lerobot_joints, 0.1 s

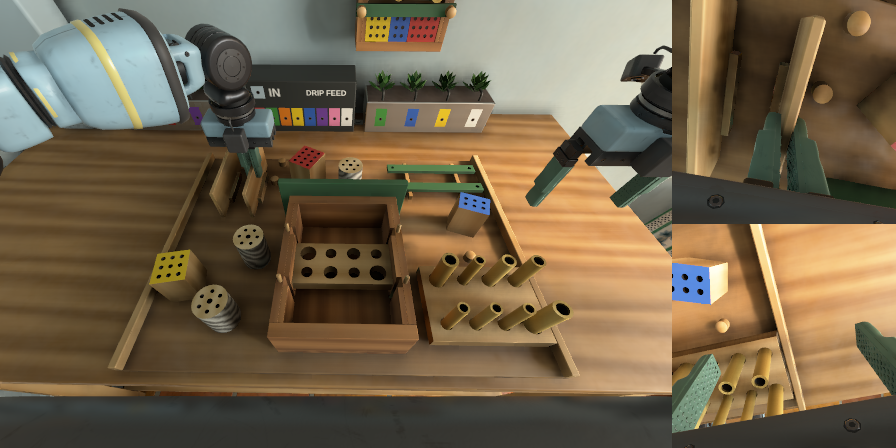R joints 124 65 -78 113 98 -104 50, 452 -337 163, 1 0 -100, -1 -100 0, 110. L joints 125 25 -101 72 98 -84 45, 614 167 66, 0 0 -100, -1 -100 0, 7. Torso joints 383. Base. Head 0 53. Camera 197 0 437, 60 0 -80, 0 -100 0
{"right_j1.pos": 123.5, "right_j2.pos": 65.3, "right_j3.pos": -78.5, "right_j4.pos": 113.1, "right_j5.pos": 98.1, "right_j6.pos": -103.5, "right_j7.pos": 49.7, "right_grip.pos": 100, "left_j1.pos": 125.2, "left_j2.pos": 24.9, "left_j3.pos": -101.4, "left_j4.pos": 72.0, "left_j5.pos": 98.3, "left_j6.pos": -83.9, "left_j7.pos": 45.3, "left_grip.pos": 6, "t1.pos": 383.1, "forward.pos": 0.0, "left.pos": 0.0, "turn_left.pos": 0.0, "pan.pos": 0.0, "tilt.pos": 53.0}

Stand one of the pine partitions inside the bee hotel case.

{"right_j1.pos": 123.5, "right_j2.pos": 65.3, "right_j3.pos": -78.5, "right_j4.pos": 113.1, "right_j5.pos": 98.1, "right_j6.pos": -103.5, "right_j7.pos": 49.7, "right_grip.pos": 100, "left_j1.pos": 125.4, "left_j2.pos": 25.0, "left_j3.pos": -101.2, "left_j4.pos": 72.0, "left_j5.pos": 98.4, "left_j6.pos": -84.2, "left_j7.pos": 45.3, "left_grip.pos": 0, "t1.pos": 383.1, "forward.pos": -0.2, "left.pos": -0.1, "turn_left.pos": 0.0, "pan.pos": -0.1, "tilt.pos": 52.9}
